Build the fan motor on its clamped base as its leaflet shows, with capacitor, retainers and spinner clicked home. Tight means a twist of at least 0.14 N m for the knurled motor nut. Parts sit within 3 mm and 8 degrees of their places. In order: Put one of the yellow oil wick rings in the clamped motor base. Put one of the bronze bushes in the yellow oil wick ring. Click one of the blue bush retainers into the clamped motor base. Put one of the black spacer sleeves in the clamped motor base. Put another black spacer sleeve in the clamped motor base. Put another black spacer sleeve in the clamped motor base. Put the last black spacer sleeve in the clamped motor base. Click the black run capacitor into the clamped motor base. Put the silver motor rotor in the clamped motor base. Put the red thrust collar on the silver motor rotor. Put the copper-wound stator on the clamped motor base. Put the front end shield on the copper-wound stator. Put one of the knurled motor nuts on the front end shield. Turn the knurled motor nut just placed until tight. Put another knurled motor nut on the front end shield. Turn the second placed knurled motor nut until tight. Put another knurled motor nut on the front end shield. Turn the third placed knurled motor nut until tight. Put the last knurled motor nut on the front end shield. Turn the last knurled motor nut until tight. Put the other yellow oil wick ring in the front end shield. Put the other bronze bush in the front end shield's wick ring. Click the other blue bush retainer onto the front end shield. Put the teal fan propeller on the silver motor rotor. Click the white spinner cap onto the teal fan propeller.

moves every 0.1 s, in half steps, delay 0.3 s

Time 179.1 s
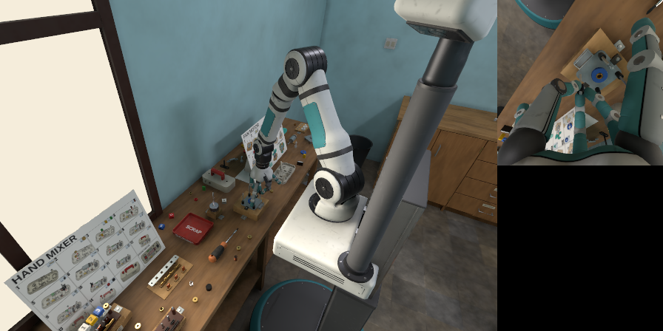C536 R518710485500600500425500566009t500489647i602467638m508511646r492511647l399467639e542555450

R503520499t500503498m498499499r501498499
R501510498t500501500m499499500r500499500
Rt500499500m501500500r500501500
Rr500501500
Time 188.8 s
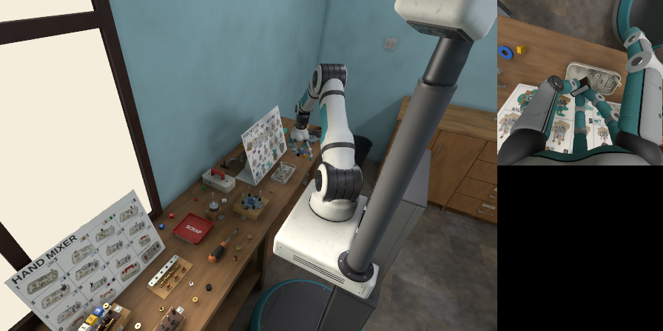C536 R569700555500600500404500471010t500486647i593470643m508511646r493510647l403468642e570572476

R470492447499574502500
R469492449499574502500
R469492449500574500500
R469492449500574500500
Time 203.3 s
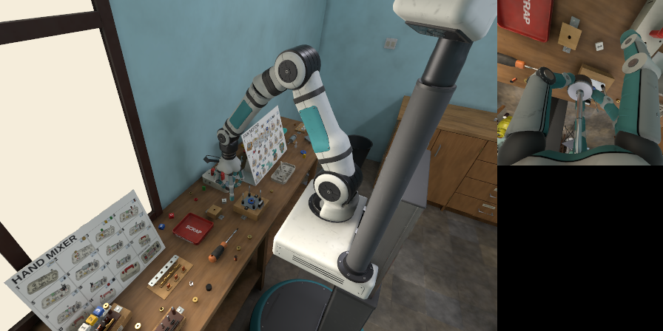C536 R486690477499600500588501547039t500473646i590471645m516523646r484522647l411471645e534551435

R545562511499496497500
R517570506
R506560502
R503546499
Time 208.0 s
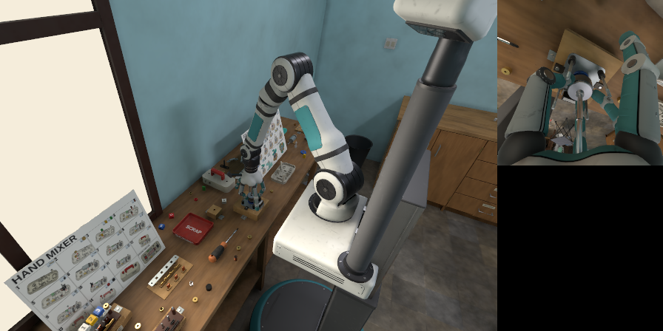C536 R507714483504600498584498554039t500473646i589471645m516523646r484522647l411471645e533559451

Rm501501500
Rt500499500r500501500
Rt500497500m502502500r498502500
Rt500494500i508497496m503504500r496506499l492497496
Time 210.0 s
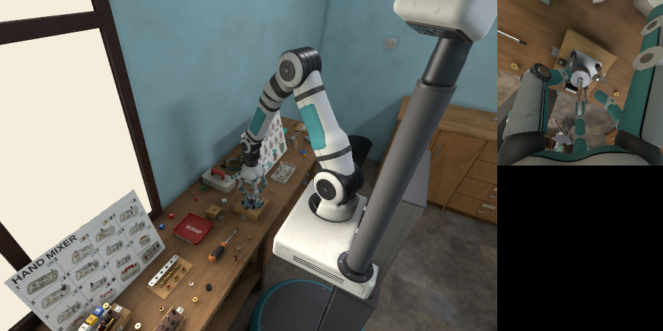C536 R507704483504600498584498554054t500465647i613464629m520528646r479528647l387463629e538554445

R498458499498498499500t500505500m497496500r503496500
R496460501498494499500t500508500m495493500r505493500
R489462502500486500500t500510500m494492500r506491500
R479468505499478502500t500503499i499500501m499498499r502497499
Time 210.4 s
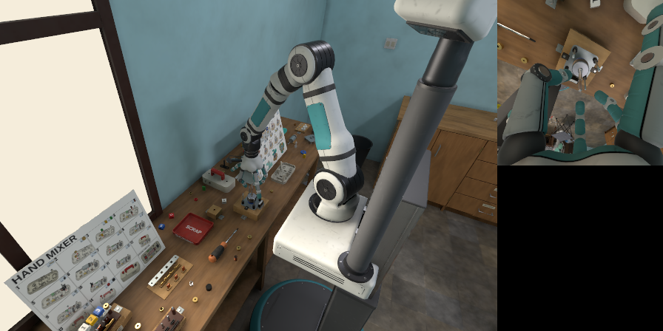C536 R507692483504600498584498554052t500466647i613464629m520528646r480528647l388463629e543548438

R464482507499470502500t500501500i500499500m500499500r501499500
R453498507499464502500t500502500m499498500r502498500
R442514510499462502500t500502500i499500500m499499500r501498500
R432524513499460502500t500506498i497501502m496495498r504495498l504501504
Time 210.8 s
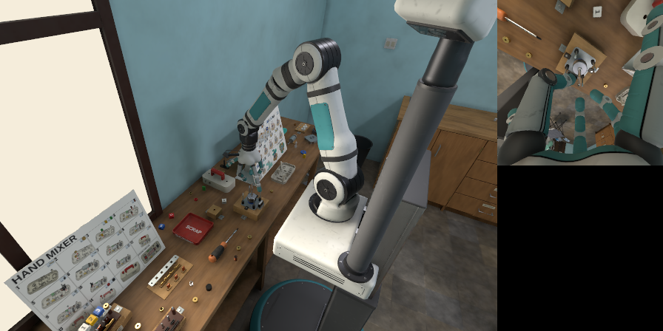C536 R503685484503600498576499565036t500474646i613464629m516521646r485521646l388463629e546546434

R419534514499450502500t500501500i501500500m499499500r501499500l499500500
R407542517499438504500t500502499i501500499m499499499r501498499l500501500
R397546517499432504500t500505498i498501502m498497498r503496498l501501501
R392548518501430504500t500499501i501500499m501501501r500501501l499499499
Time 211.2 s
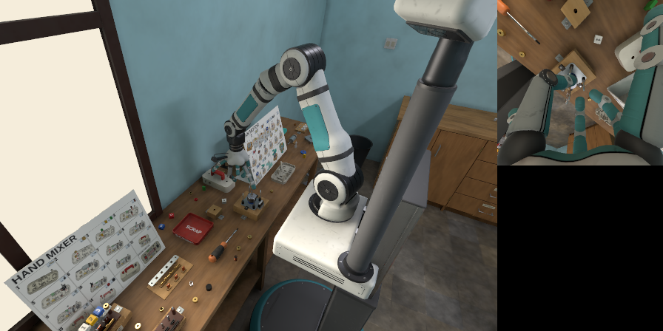C536 R489689486503600499552499585029t500478645i611464631m514519646r487518646l389464630e538550438

R390548519501430504500t500501500i500500501m499499500r501499500l498499498
R392548520501434504500t500504498i497501503m497496499r503496498l501500500
R397546517501442504500t500498501i501500499m500500501r499501501l498499498
R406540516501452504500
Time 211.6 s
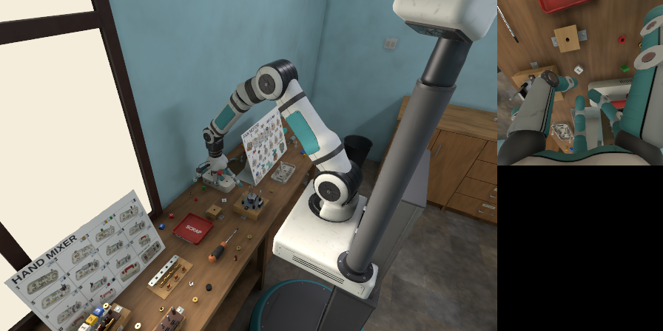C536 R465700490502600499502501600026t500480645i611464630m513518645r488517646l390464632e522563445

R426530513501466504500
R451520508501478503500l499500499
R475510506501490503500r499501500
hold
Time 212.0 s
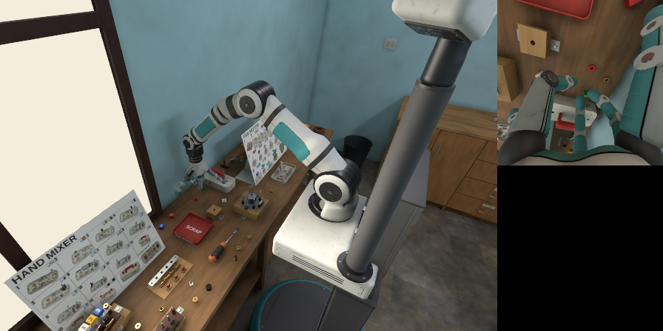C536 R442710494501600500461501592027t500478646i612464630m513517646r488517646l388463629e508581450

hold
hold
hold
hold
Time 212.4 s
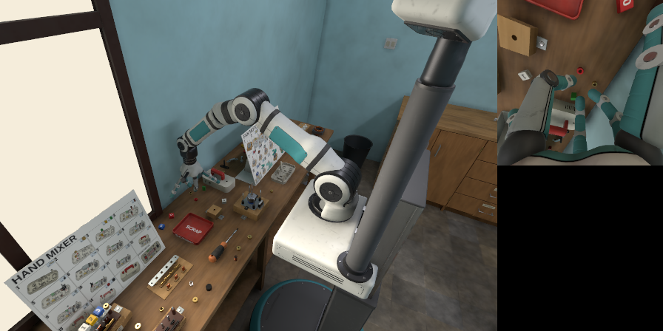C536 R437712495500600500455500589029t500477646i613464629m513518646r487518647l387463629e504587450

R504518501
R503540503
R501554503
R501554503
R502546501
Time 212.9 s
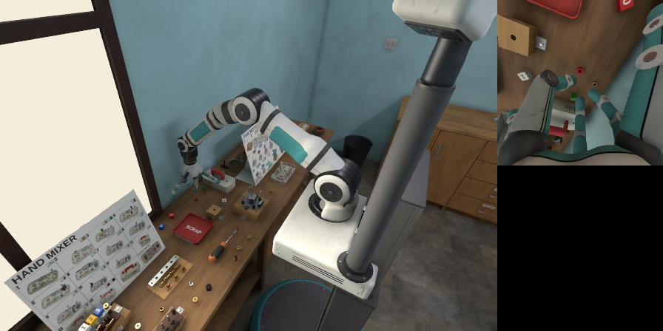C536 R437714495500600500455500589029t500477646i613464629m513518646r487519647l387463629e504588451

R503538499
R503530499
R503524499
R502518501
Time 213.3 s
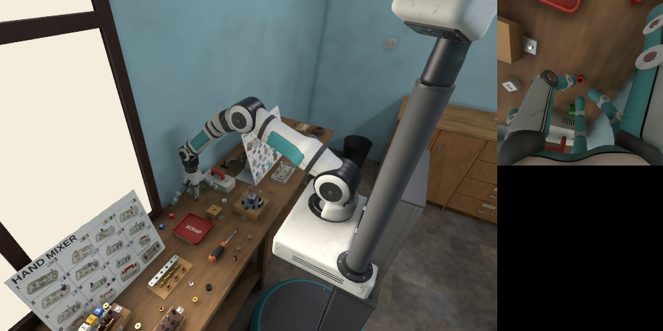C536 R437726496500600500455500589029t500477646i613464629m513518646r487519647l387463629e501596453

R502514501
hold
R502500501
Rt500501500m499499500r501499500
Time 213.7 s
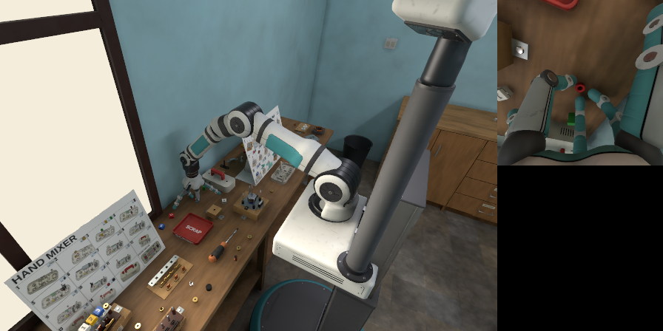C536 R437732495500600500455500589029t500477646i613464629m513518646r487519647l387463629e500600454

Rt500505500m497496500r503496500
hold
Rt500505500m497496500r503496500
Rt500505500m497496500r503496500
Rt500505500m497496500r503496500
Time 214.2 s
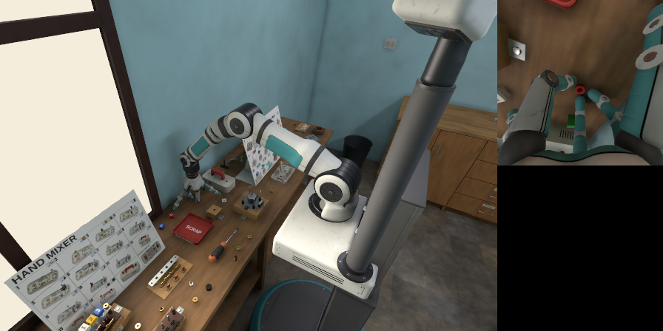C536 R437733496500600500455500589026t500479646i613464629m512517647r487517647l387463629e500601454

Rt500505500m497496500r503496500
Rt500501499m499499499r501499499
Rt500502498i498500502m499498498r501498498l503501503
Ri497501503l505502504
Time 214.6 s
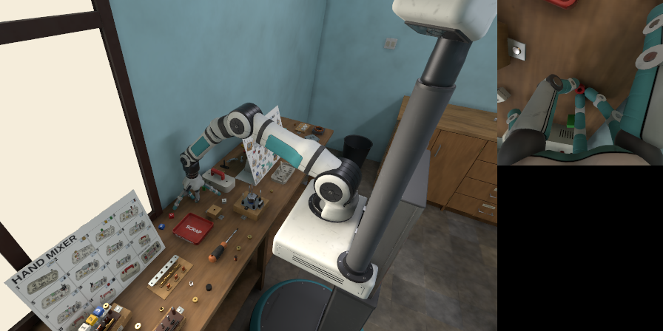C536 R437733496500600500455500589015t500485647i613464629m509513647r490513647l387463629e500601454

Ri497501503
Ri496502504m499499499r501499499l503501503
Ri496501504l502501502
R502498501
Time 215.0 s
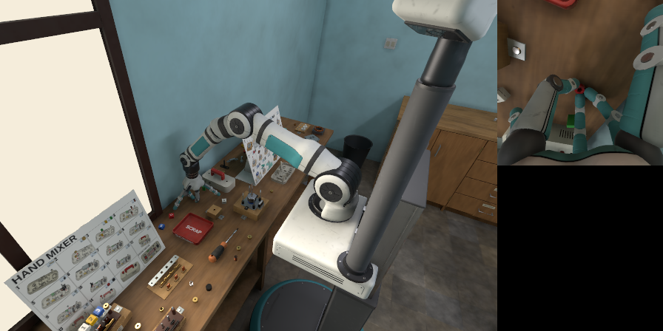C536 R437733496500600500455500589015t500485646i611464631m509512646r491512646l391465632e500601454

R502490501
R502482501i501500499l501500501
R503476499
R503472499
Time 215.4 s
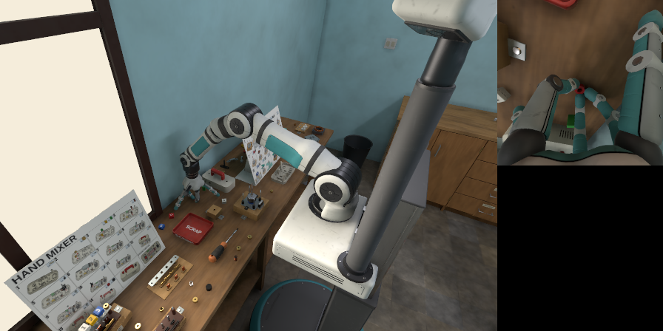C536 R437733496500600500455500589015t500485646i607465634m509513646r490513646l394466635e500601454

R502464501m499498499l498499498
R502456501
R504444499
R507430498500502500500l501500500
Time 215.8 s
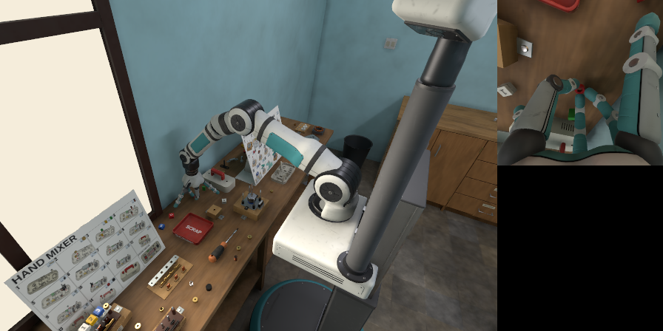C536 R437727496500600500455500589015t500485646i606466636m509513646r490513646l394466635e501598453

R527418490500514500500
R554418478498530499500l502501502
R586440466498540499500
R609468459500546500500
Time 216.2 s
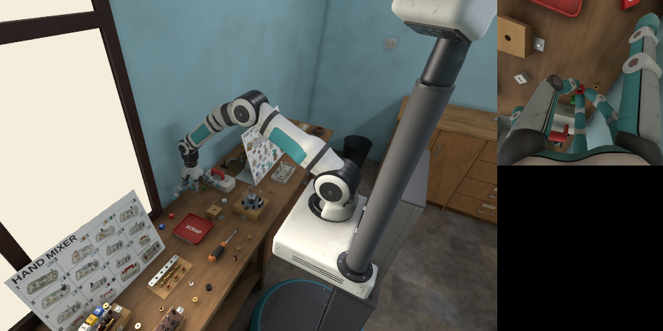C536 R438714495500600500457499590015t500485646i606466636m509513646r490513646l393465634e504589451

R618476465501546498500
R621474474499540497500r502499499l499500499
R622470485498526499500
R622466491498514499500
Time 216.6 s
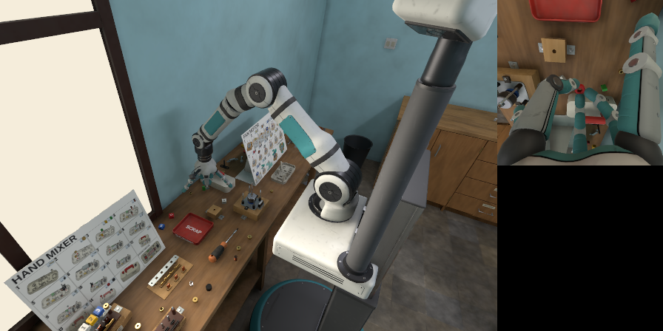C536 R458703487499600501487499599015t500485646i606466636m509513646r490513646l394466635e515570446

R616464494l501500500
R608466495501502498500
R588474496
R568480498
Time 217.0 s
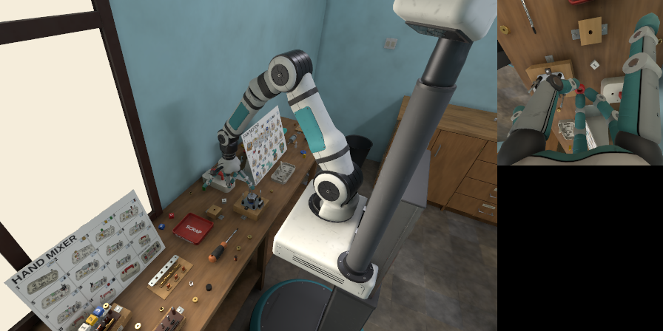C536 R485696484499600500505500600015t500485646i606466636m509512646r491513646l393466634e531555441

R553484499
R543486498
R526492498
R511496499
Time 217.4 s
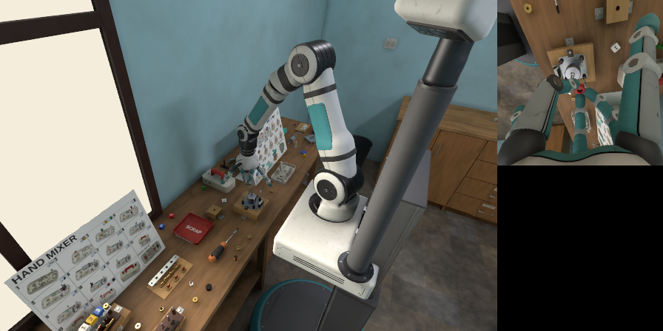C536 R503691483499600500506500600015t500485646i606466636m509512646r491513646l395466635e543548436

R502498501
hold
Rr500498499
R502500501
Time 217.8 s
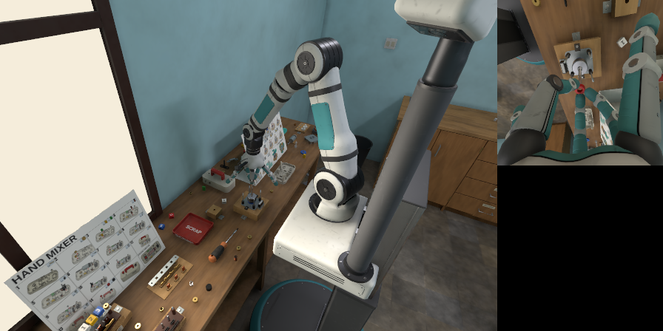C536 R507689483500600500506500600015t500485646i606466636m509512646r491513646l395466635e547546435

R502504501
R502508501
R502512501
R502514501
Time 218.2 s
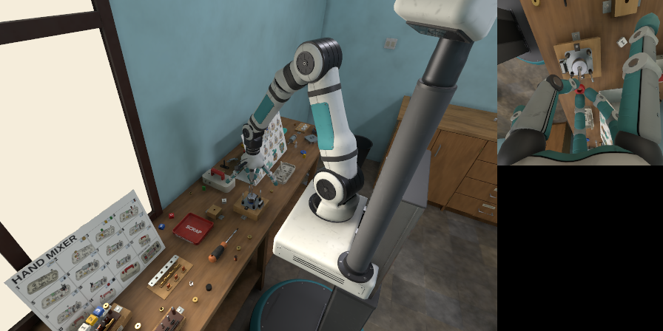C536 R507689483500600500506500600015t500485646i606466636m509512646r490513646l395466635e547546435

R502514501
R503516499
R503518499
R501520498
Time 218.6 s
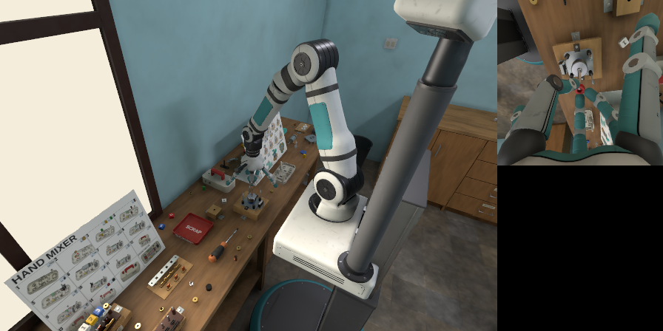C536 R507692483500600500506500600015t500485646i606466636m509513646r490513646l395466635e545547437

R500518500r502499499
R502516501
R502512501
R503512499
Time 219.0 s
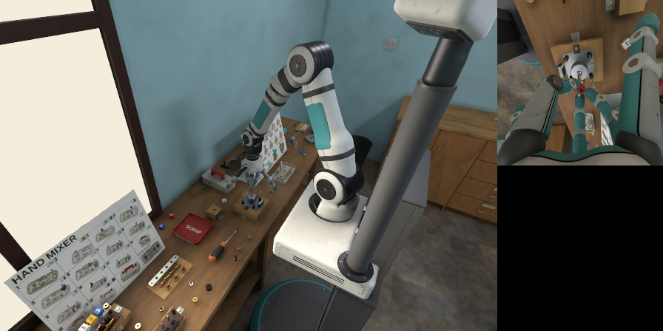C536 R507697483500600500506500600015t500485646i606466636m509513646r490513646l395466635e543549439

R503512499
R503518499
R502522501
R502524501
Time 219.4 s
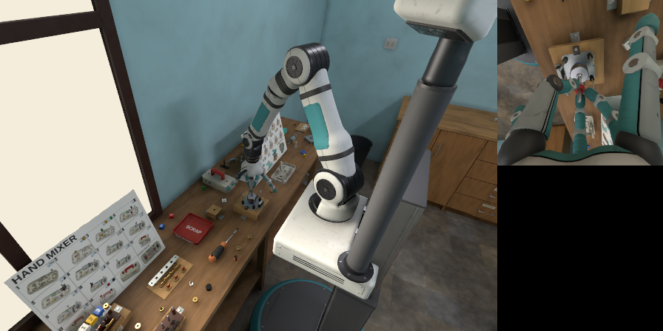C536 R507700483500600500506500600015t500485646i606466636m509512646r491513646l395466635e541551441

R503524499
R503524499
R503522499i502499498m499499499r501499500
R502514501t500501500i501500499m499500500r500499500
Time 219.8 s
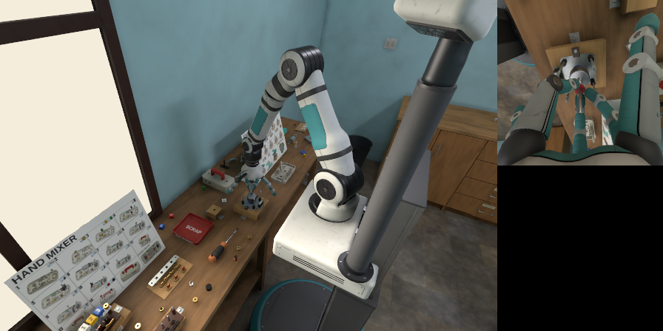C536 R507705483500600500506500600015t500485646i606466636m509512646r491513646l395466635e539553445

Rt500499500i501500500m500501500r500500499
R503498499m501501500r500501500
Rt500499500r500501500
Rt500499500i501500500m501501500r499502500
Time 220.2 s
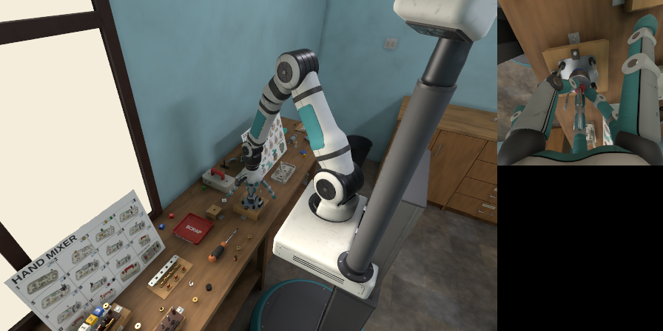C536 R507710483500600500506500600015t500485647i604466637m509513646r490513647l395466635e536556448

Rt500497500i498500501m502503500r498503500
Rt500494500i502499498m503504500r497504500l498499498
Ri505498496l495498496
Ri505498496
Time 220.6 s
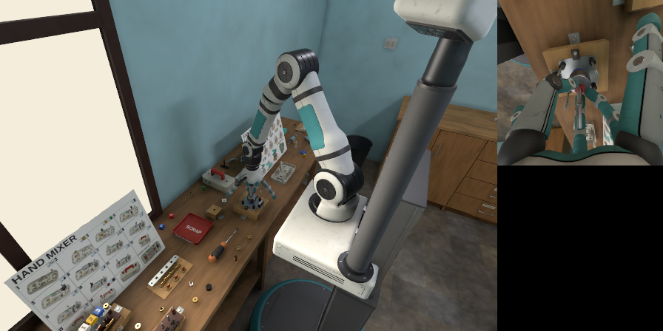C536 R507710483500600500506500600018t500483647i606466635m510514646r490514646l395466635e536556448

Rl495499496
Ri504499497m501501500
Ri504499496l498499498
hold
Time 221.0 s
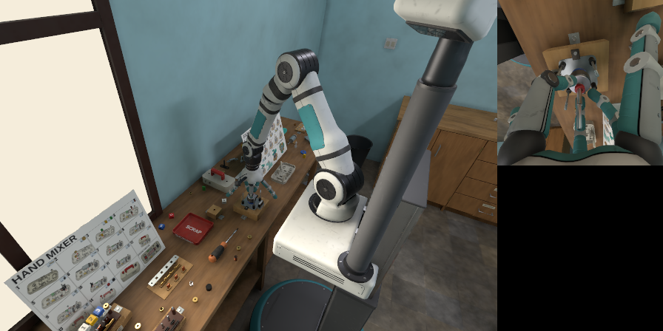C536 R507710483500600500506500600028t500478647i607465635m513517646r487518646l390464632e536556447

Ri504499496l499499499
R502496501i504499497
R502484501l499500500
R503470499
R503460499i503499497
R502452501
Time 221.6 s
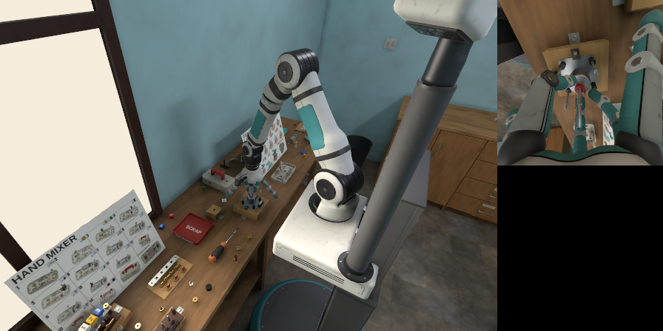C536 R507709483500600500506500600029t500478647i609465633m513518646r487518646l387463629e536556447

R500440500
R501432498
R503436499
R502450501
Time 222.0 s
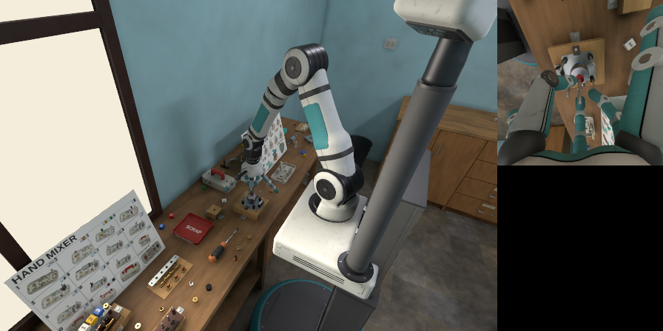C536 R507699483500600500505500600029t500478647i613464629m513518646r487518646l387463629e541551442

R502472501
hold
hold
hold
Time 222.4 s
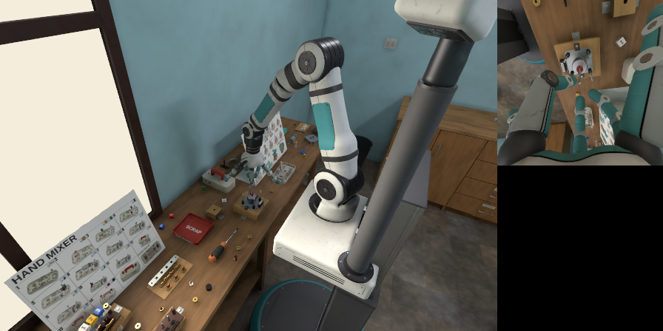C536 R507687483500600501505499600029t500478647i613464629m513518646r487518646l387463629e548545434

Rt500499500
Rt500490503i496501503m506508503r494508503l504501503
Rt500468507i488504510m518525507r481526507l512504510
Rt500449504i479507514m531543504r468543504l521507514
Rt500449497i477507514m533545497r467545497l522507513
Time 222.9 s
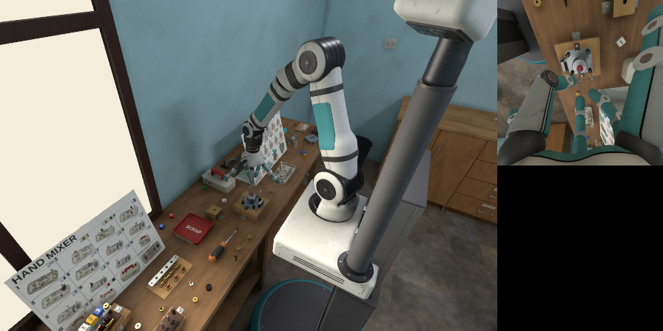C536 R507687483500600500506500600029t500478647i613464629m513518646r487518646l387463629e548545433

Rt500462493m523532493r477532493l516505509
Rl508503504
hold
Rt500498499
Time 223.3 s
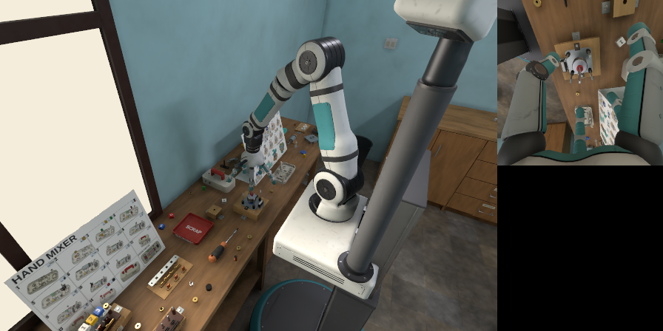C536 R507687483500600500506500600125t500428652i594470642m541557653r459557652l406469643e548545433

R503500503t500506500i498501500m499499500r500499500l503501500
R514504520500496500500t500509500i494502500m497496500r503496500l506502500
R531508540500490500500t500511500i492503500m495493500r505493500l508502500
R546514564500480500500t500510500i491503500m494492500r506492500l509503500
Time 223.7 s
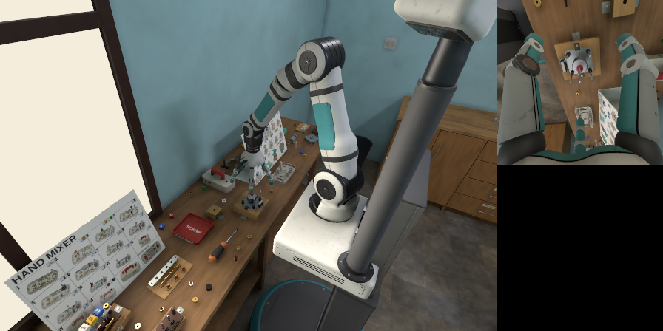C536 R507687483500600500506500600158t500409647i586472646m553572647r448573647l414472646e548545433

R558520583500472500500t500508500i490503500m494492500r506492500l509503500
R568524597500468500500t500506500i490503500m494492500r506492500l510503500
R572524603500462500500t500504500i490503500m494491500r506491500l510503500
R574524604502458501500t500504500i490503500m494491500r506491500l511503500
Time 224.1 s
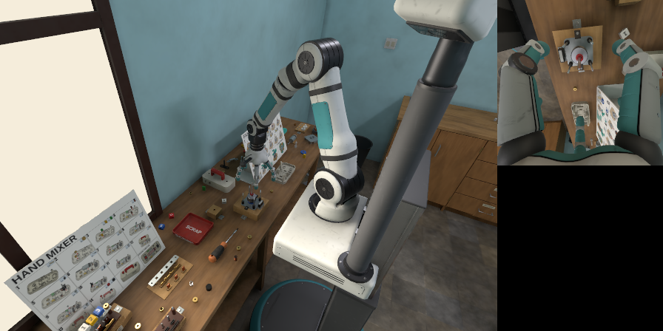C536 R513689491500600500497500600144t500422647i577475647m547565647r453565647l423475647e549547439

R574524604502454501500t500506500i489504500m494491500r506491500l511504500
R574526604503454499500t500507500i489504500m494491500r507491500l511504500
R572526603503454499500t500508500i496502500m497497500r503497500l504502500
R572524603501452498500t500508500i496501500m497497500r503497500l504501500
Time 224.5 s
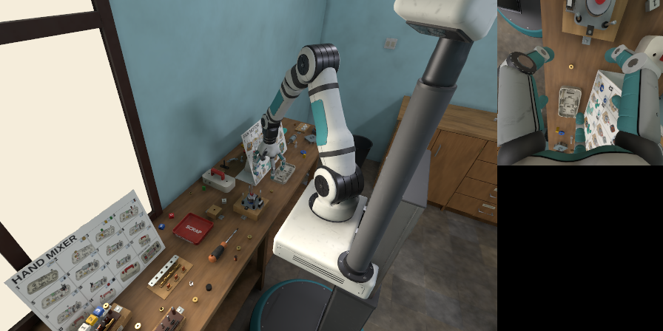C536 R528695514499600499469500595122t500429647i565479647m540555647r460555647l435479647e552554453

R574524604503454499500t500501500i499500500m499499500r501499500l501500500
R572524603503458499500t500497500i495501500m497496500r503496500l505501500
R571524601503460499500t500498500i499500500m500499500r500499500l501500500
R568524597502464501500t500503500m500499500r500499500
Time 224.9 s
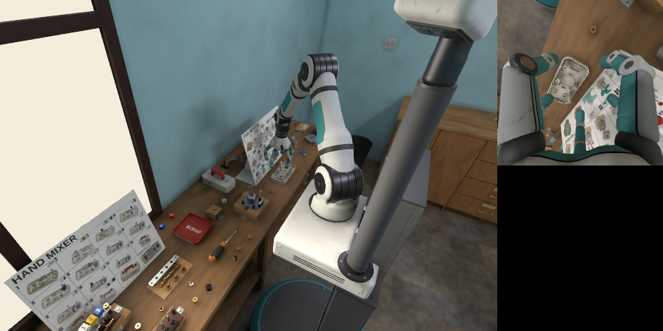C536 R544701537500600499437501578105t500438647i556482647m535548647r465548647l444482647e558565468

R562520589502470501500t500505500l499500500
R549514568503478499500
R533510545503486499500t500500499i498501500m499499500r501499500l501501500
R517504523t500501500i496501500m498497500r502497500l503501500
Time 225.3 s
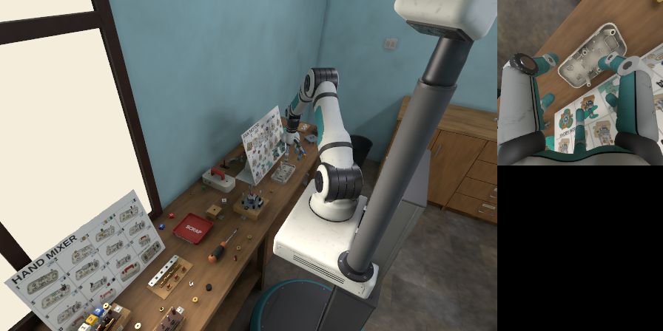C536 R560707560499600499416500555101t500437647i554482647m534546647r467546647l446482647e566580481

Rt500501500i500500499m500501500r500501500l500500499
Rt500503500i501500500r499501500l499500500
R499496497
hold
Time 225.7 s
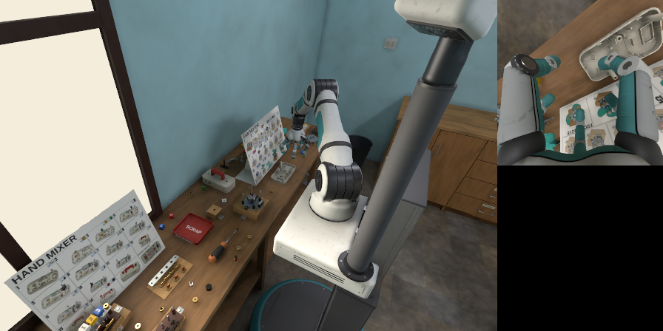C536 R569710571500600499410500544098t500440647i553483647m533545647r467545647l447483647e570590487

hold
hold
R499496497
hold
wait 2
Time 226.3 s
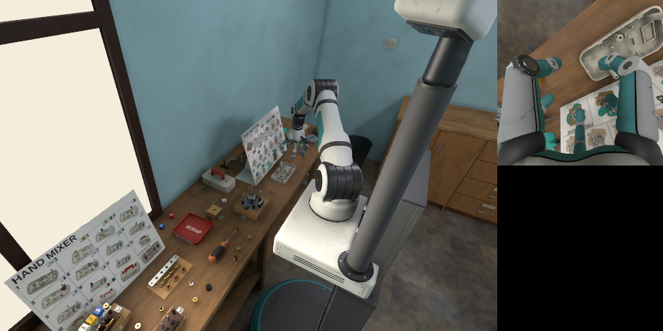C536 R568709571500600500410500545098t500443647i554483647m533546647r466546647l446483647e570590487

B500499500
B500493500
B500486500
B500478500
B500471500
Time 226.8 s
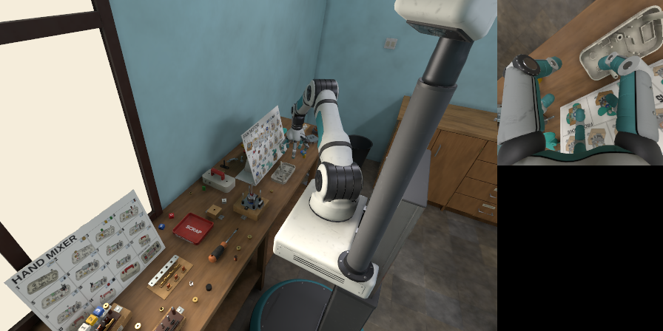C536 R568709572500600500410500545098t500443647i554483647m533546647r466546647l446483647e570590487

B500465500
B501459499
B501453499
B500448500
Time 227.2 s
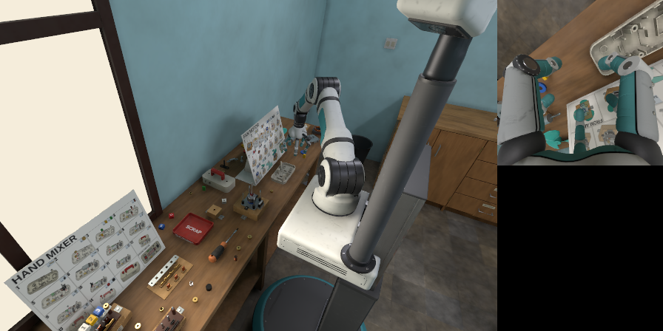C536 R573709579500600500410500545098t500443647i554483647m533546647r466546647l446483647e574590495

B500445500
B501442499
B501440499
B500438500
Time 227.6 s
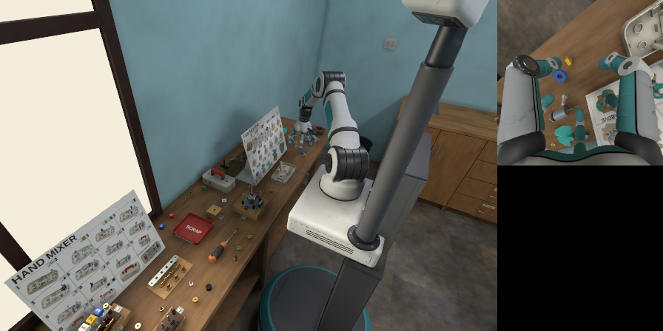C536 R583709597500600500411500545098t500443647i554483647m533546647r466546647l446483647e585590513

B500437500
R501498496 B501438499
B501439499
B500442500
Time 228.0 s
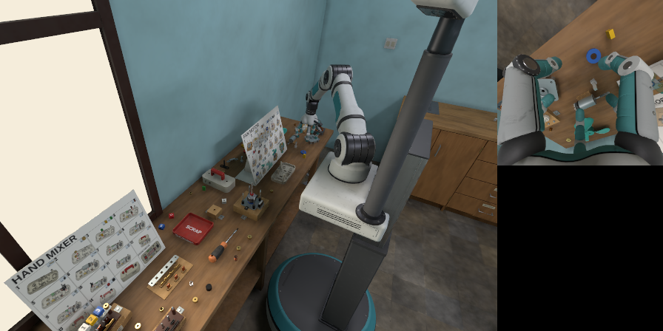C536 R597709620500600500411500545098t500443647i554483647m533546647r466546647l446483647e599590536

B500445500
B500449500
B501453500
B501458499
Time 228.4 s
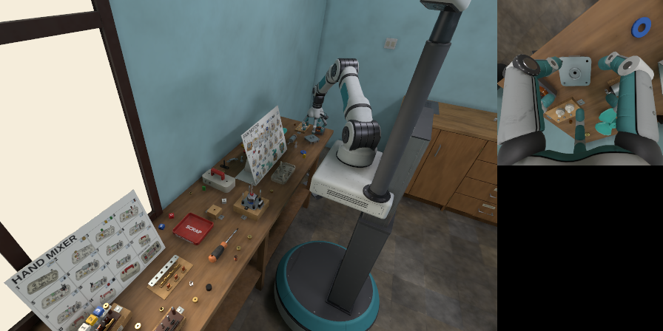C536 R612710644500600500411500545098t500443647i554483647m533546647r466546647l446483647e613589559

B500464499
B500471500
B500478500
B500486500
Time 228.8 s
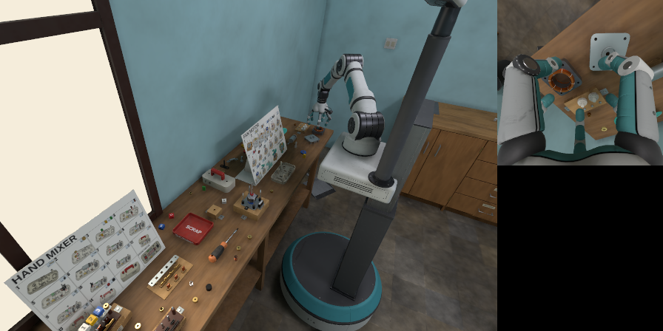C536 R623709662500600500411500545098t500443647i554483647m533546647r466546647l446483647e623589577

B500493500
hold
hold
hold
